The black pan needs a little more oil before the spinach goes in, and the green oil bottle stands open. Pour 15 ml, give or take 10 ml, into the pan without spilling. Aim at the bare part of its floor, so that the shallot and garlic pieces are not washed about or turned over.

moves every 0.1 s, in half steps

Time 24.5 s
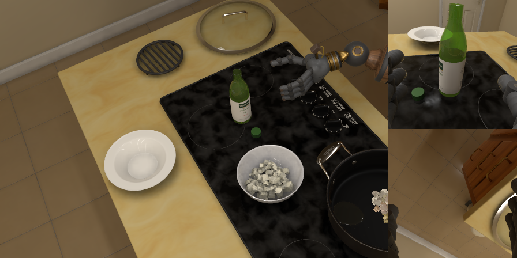C552 R565785676500600500466500406126t500425645i523574647m500574647r477574647e641754648 L524796520402514486486500599110t500565645i523437647m500437647r477437646e661795498

hold
hold
hold
hold
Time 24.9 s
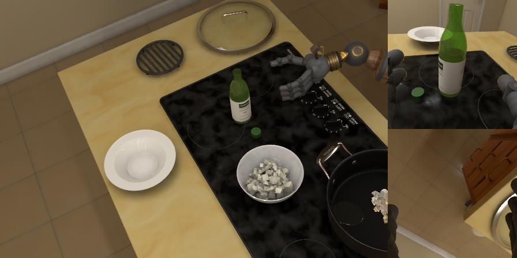C552 R565785676500600500466500406126t500425645i523574647m500574647r477574647e641754648 L524796520402514486486500599110t500565645i523437647m500437647r477437646e661795498

hold
hold
hold
hold
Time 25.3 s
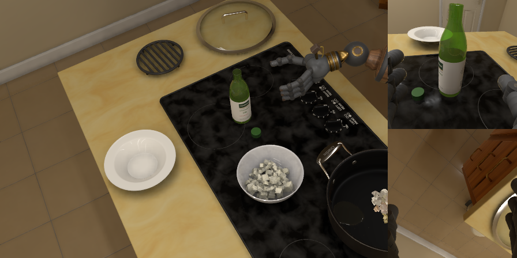C552 R565785676500600500466500406126t500425645i523574647m500574647r477574647e641754648 L524796520402514486486500599110t500565645i523437647m500437647r477437646e661795498

done
